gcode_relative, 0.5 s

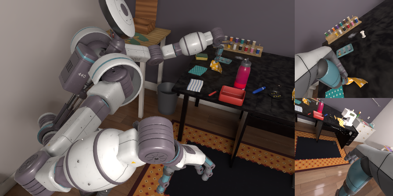R 112 -732 1034, 0 0 -100, 100 0 0, 119, tips 21 -14 152, 30 130 154, 6 130 155. L 1036 200 849, 0 -1 -100, -76 -65 0, 0, tips 21 -47 153, 26 -63 155, 9 -56 79. Base. Camera -211 -1102 1643, 38 73 -56, 90 -43 5

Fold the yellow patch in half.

T2 G91 G1 X-66.1 Y-41.8 Z50.8 A0.3 B-0.5 C-14.8 S0.0
